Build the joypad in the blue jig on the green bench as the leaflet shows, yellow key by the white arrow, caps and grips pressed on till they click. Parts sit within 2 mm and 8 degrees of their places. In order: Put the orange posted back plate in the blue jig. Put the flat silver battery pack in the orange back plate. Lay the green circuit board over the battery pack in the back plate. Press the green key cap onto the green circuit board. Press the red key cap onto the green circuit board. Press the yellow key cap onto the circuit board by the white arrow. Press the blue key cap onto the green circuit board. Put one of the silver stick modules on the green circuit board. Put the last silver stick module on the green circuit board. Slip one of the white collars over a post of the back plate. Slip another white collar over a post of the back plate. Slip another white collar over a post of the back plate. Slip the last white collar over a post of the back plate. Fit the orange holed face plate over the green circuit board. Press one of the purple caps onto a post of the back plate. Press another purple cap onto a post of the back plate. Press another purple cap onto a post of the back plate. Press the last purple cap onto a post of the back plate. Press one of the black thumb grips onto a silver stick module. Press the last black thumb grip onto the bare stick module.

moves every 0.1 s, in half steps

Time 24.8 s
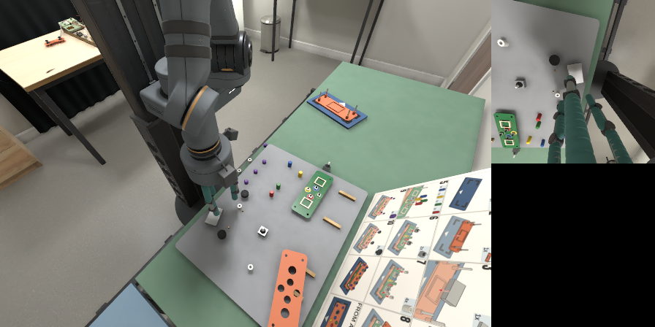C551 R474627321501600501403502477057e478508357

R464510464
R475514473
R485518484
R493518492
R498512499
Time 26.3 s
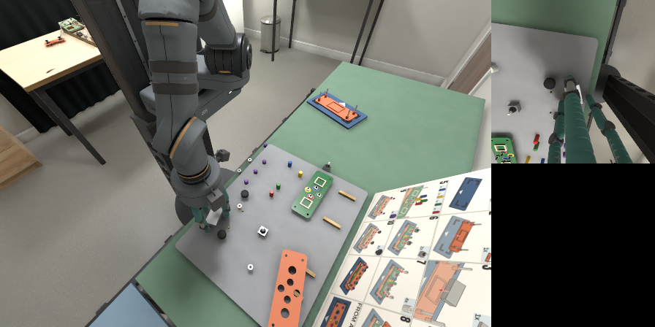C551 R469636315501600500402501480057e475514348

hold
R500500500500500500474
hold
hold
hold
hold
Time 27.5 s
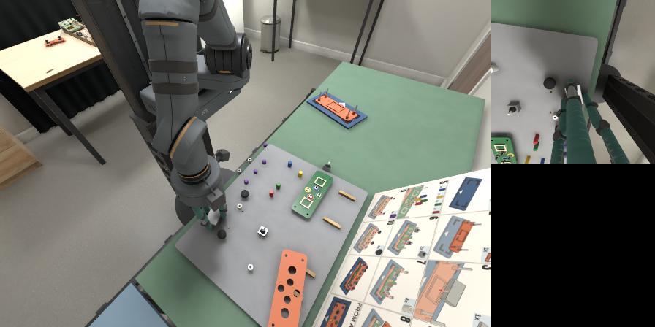C551 R470636315501600500402501480040e475514348

R509454509500496500500
R530454531500488500500
R555468556500478500500
R573482571500472500500
R579494578502470501500
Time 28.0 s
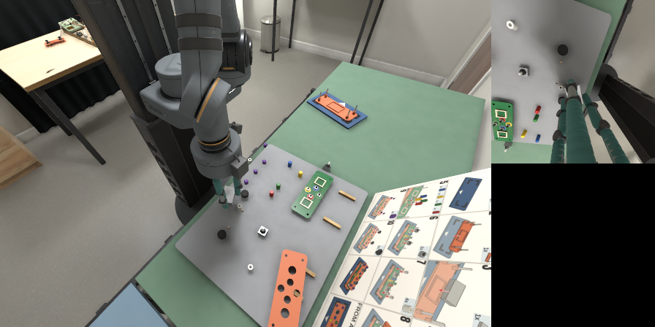C551 R482627328501600499407500464040e482506362

R580500579502470501500
R580500579503470499500
R581500582503470499500
R581500582501470498500
R582500580501468498500
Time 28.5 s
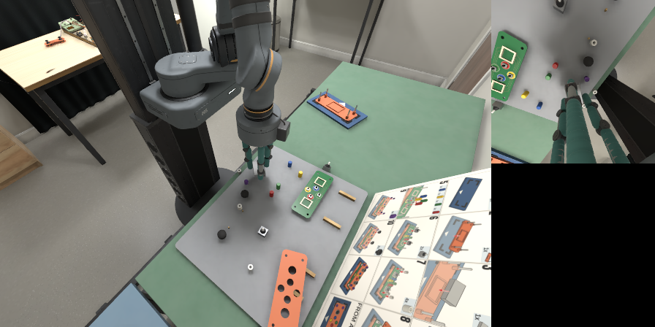C551 R504627350500600500421500439040e493503378

R580500579501468498500e532504565
R580500581501468498500e530508569
R581498582501470498500
R582498580500470500500
R582500580501470498500
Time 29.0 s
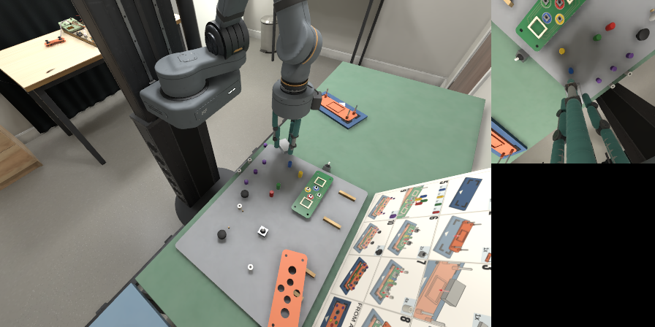C551 R525627371499600500442499419040e502504395

R580500581503470499500
R580500581503470499500
R582500580501480498500
R582500580501492498500
R580500579
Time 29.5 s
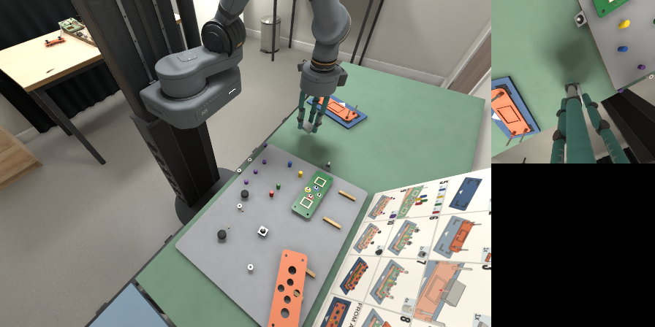C551 R546627393499600500457499410040e512507408

R580500579502500496500
R582500580
R582498580
R579500576
R577500573
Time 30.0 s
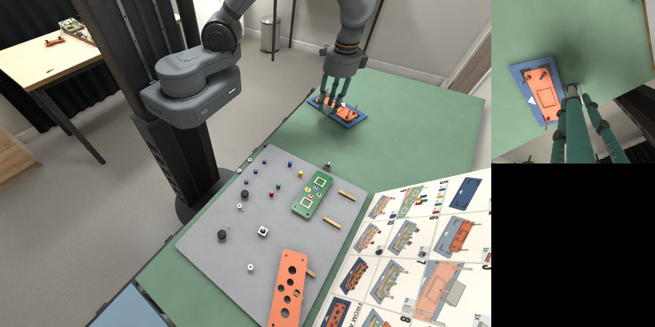C551 R567627414499600500457500410040e523513420

R566502561
R553506548
R539510535
R529514524
R516518512
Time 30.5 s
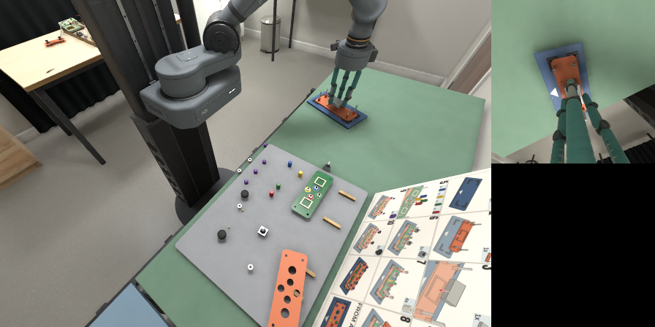C551 R578629426500600500457500410040e531519426

R508522506
R502514501
hold
hold
hold
hold
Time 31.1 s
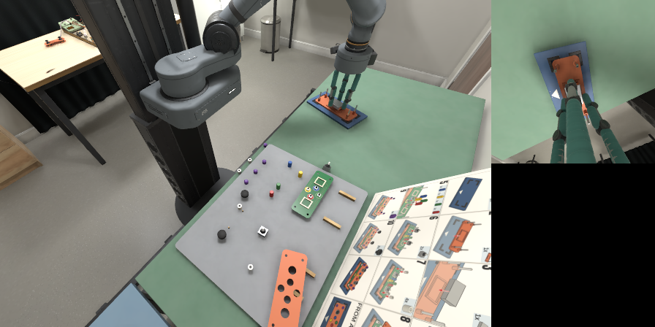C551 R579632426500600500457501410040e533521426

R502502501502500496500
R502502501504500491500e485496500
R501502498504500491500
R498504499501500494500
R498504499
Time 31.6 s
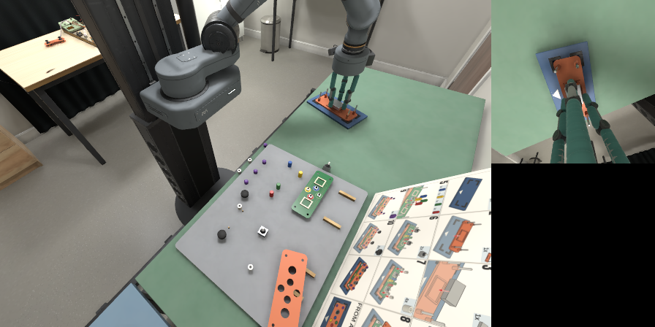C551 R579632426506600503457505410040e530520426

R496504500
R497502501500500504500
R499504502498500510500
R502504501498500510500
R502504501499500506500
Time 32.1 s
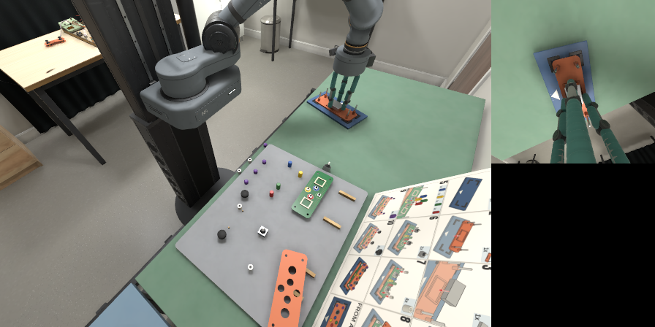C551 R579633426501600501457501410040e532522426

R500502500499500502500
hold
R500500500
hold
hold
R500500500500500500511
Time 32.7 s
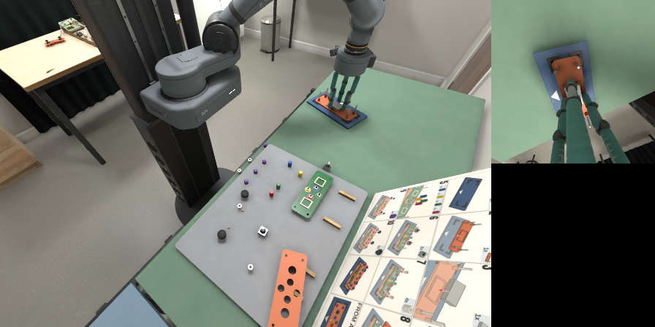C551 R579634426500600501457501410040e533523426

hold
hold
hold
hold
hold
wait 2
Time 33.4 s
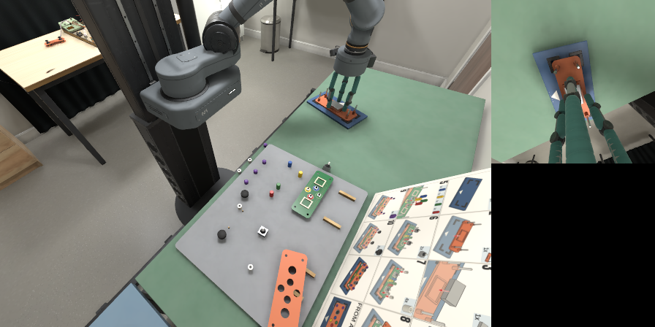C551 R579634426500600501457501410052e533523426

R500476500
R499452497500498500500
R493440481500492500500
R484444462499482502540
R478466443499474502540
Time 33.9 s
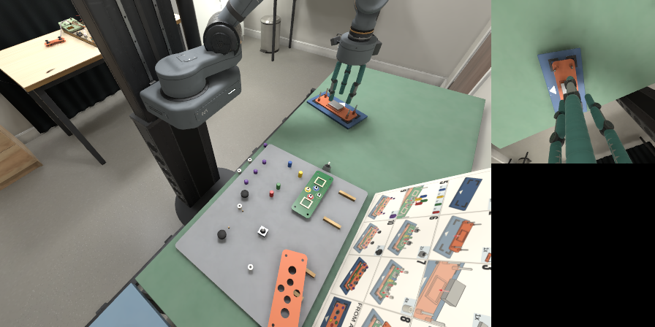C551 R577622422500600500463501407053e528516424

R474486433500468500540
R472500428500466500536
R471502425499464502500
R469504424499464502500
R471504425499464502500
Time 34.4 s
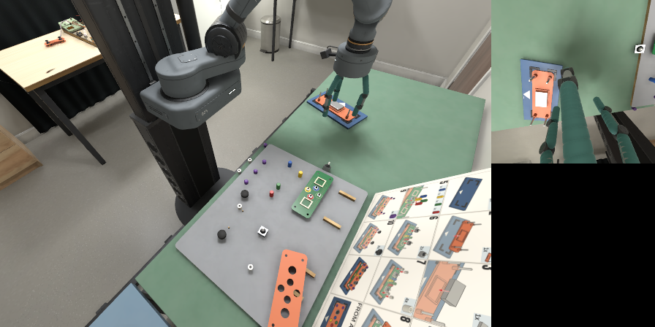C551 R569621401500600501498501400096e524511412

R470504427499466502500
R470504427499466502500
R471504425498466499500
R471504425498464499500e490498460
R470504427499464502500
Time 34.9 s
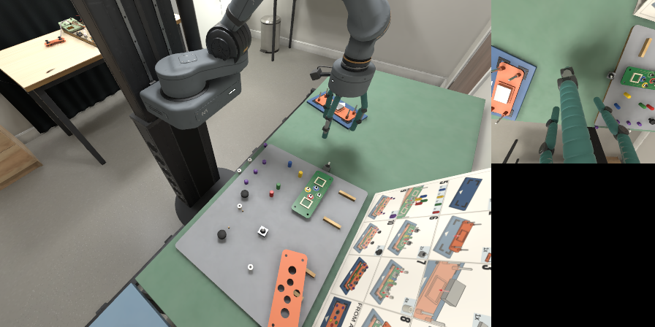C551 R561622381501600501531501405096e521509400

R469504428499464502500
R471504425497466501500
R471504425497466501500
R470504427499464502500
R470504427500464500500
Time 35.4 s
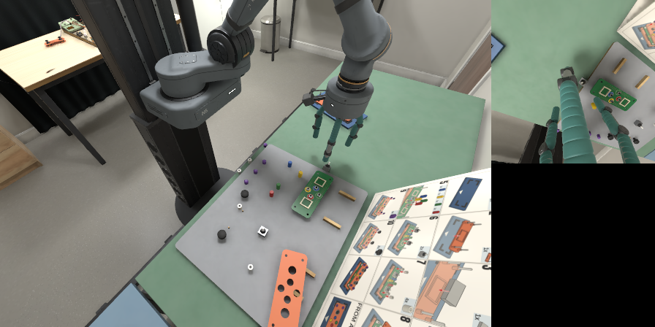C551 R553623361500600501561501421096e519509387

R471504425500466500500
R468504426497466501500
R469504424497472501500
R470506422500480500500
R471508425500488500500
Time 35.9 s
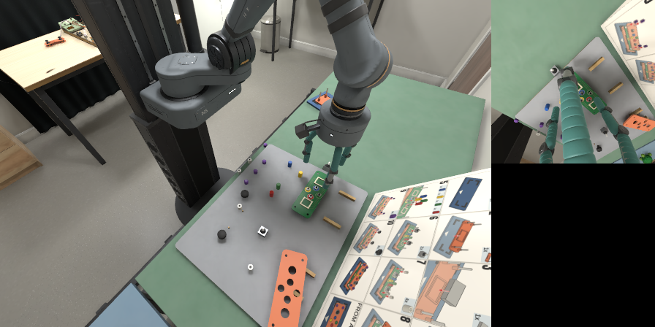C551 R545625341500600501579500439096e515510372

R473510435
R481512451
R487514466
R491520481
R496520489
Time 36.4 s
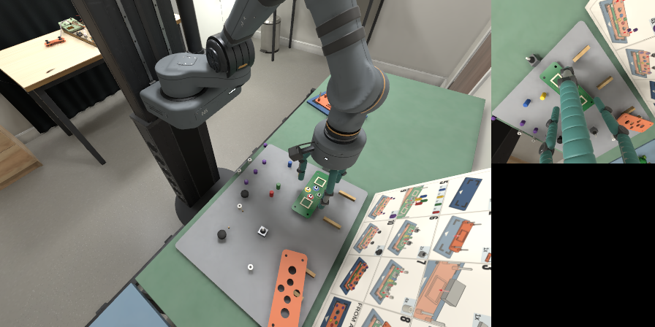C551 R541629330500600501580500439096e514513362

R499514497
hold
hold
hold
hold
R500516500
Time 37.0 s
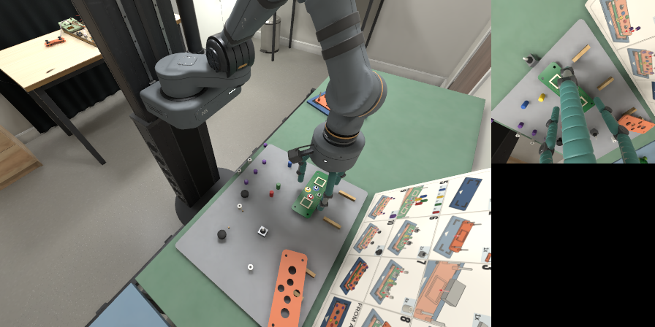C551 R541630330500600500579500439096e515514362

R500530500
R500530500501500503500e514524493
R501522498
R502512501500500500500
R500504500
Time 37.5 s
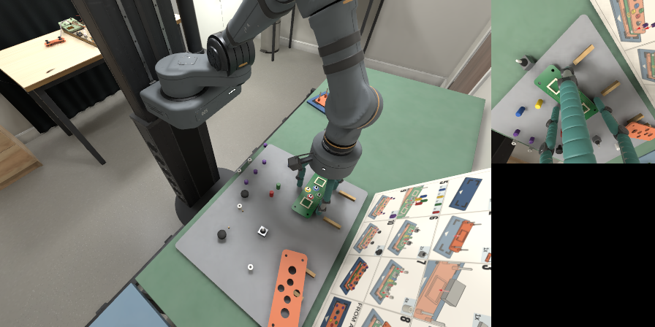C551 R541636330499600501579501439096e517518360

hold
R500498500500500500471
hold
hold
hold
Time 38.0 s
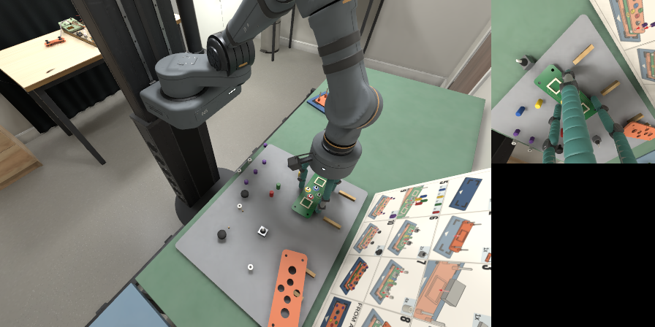C551 R541636330499600501579501439079e517518360

hold
hold
hold
hold
hold
hold
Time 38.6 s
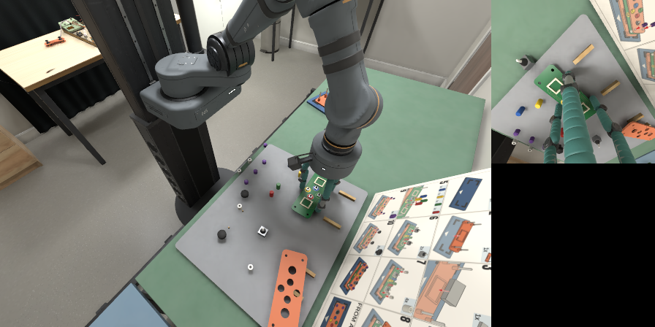C551 R541636330499600501579501439077e517518360

R500478500
R503458508500504500500
R511452534500522500500
R522460563500542500500
R530474582500554500500
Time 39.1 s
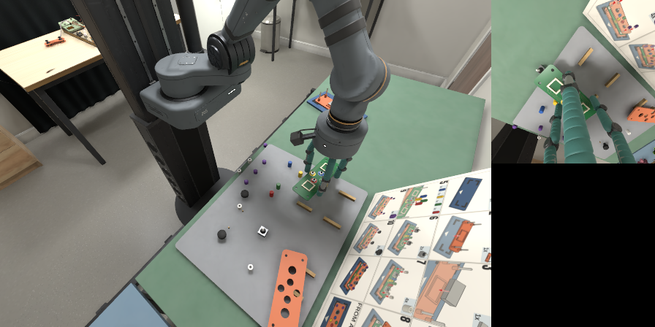C551 R544626339500600500564500423077e515512368

R534486588500558500500
R533492590502560501500
R533492590502560501500
R531494589502560501500
R531494589501560498500
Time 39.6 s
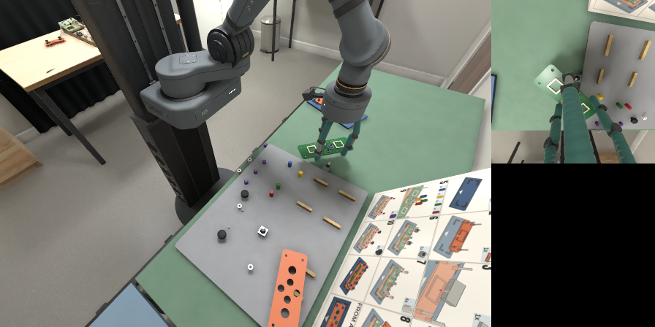C551 R553624363499600501514501401077e519510386

R533494590501562498500
R535492591501562498500
R535492591500560500500
R533492590502560501500
R532494592503560499500
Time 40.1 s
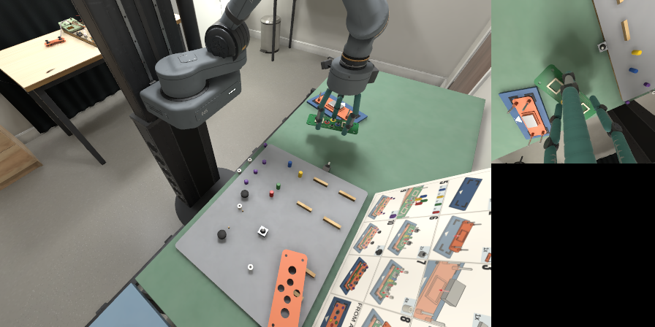C551 R562622388499600500458500409077e521510403

R533494590501560498500
R533492590501560498500
R533492590501558498500
R532494588501544498500
R530496584501528498500
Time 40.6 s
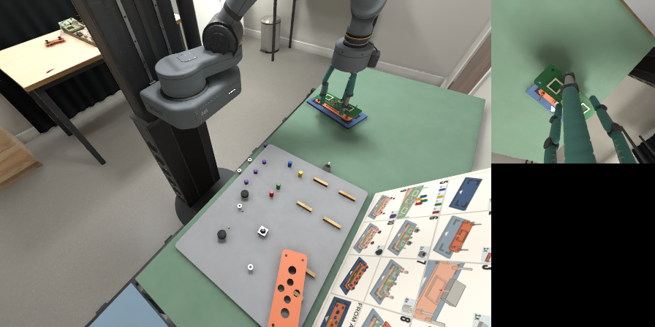C551 R571621412500600500420500440077e523512418

R527498574
R523502561502504501500e509518537
R517508545e509518528
R512512532501500498500e510512518
R508518517
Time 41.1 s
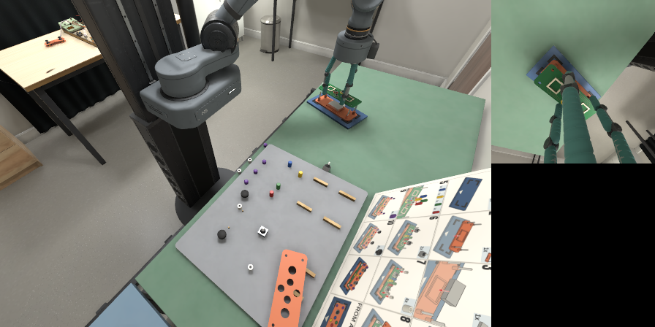C551 R576622425500600500418500443077e526516427

R502520505
R501512503
hold
R500500500
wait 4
R500500500499502502500
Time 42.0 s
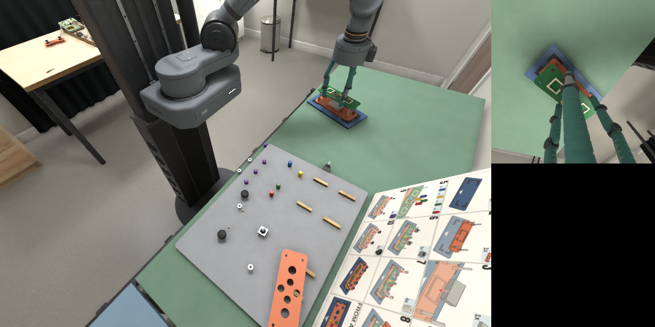C551 R576625426500600501418501443077e527517427

R501504498
R501506498
R500506500
R500506500
R500510500
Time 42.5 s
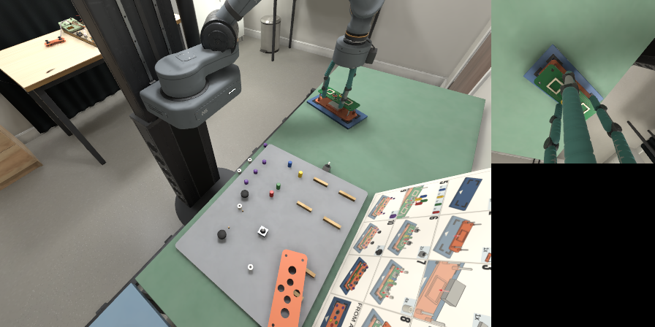C551 R576626425500600500418500443077e528518427

R500510500
R500510500
R500510500
R500510500
R500510500
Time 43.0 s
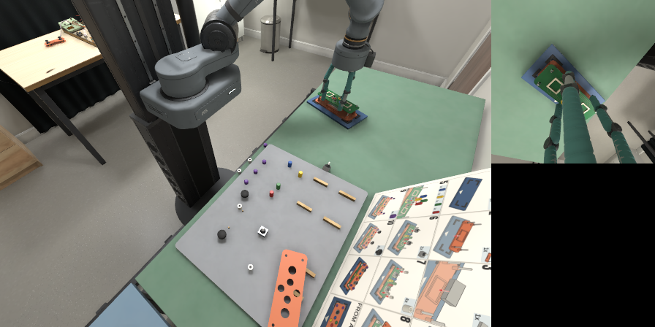C551 R576629425500600500418500443077e529520427

R500510500
R500510500
R500510500
R500510500
R500510500
